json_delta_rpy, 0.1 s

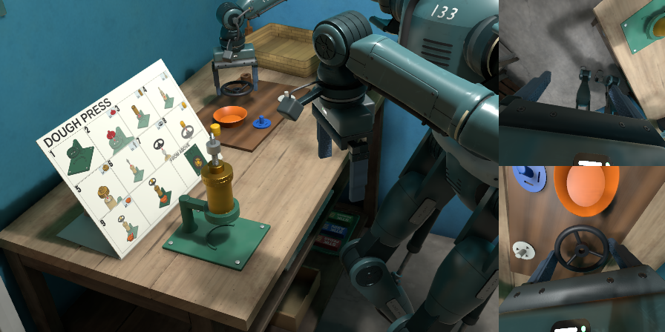R 361 -534 63, 0 -1 -100, 99 -16 0, 93. L 376 225 276, 0 0 -100, 0 -100 0, 110. Base. Camera 660 873 767, -18 -81 -56, -96 27 -8

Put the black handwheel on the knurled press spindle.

{"right": {"position": {"x": 7.6, "y": 22.8, "z": 12.8}, "rotation": {"roll": 0.0, "pitch": 0.0, "yaw": 1.1}, "grip": 0.76}}
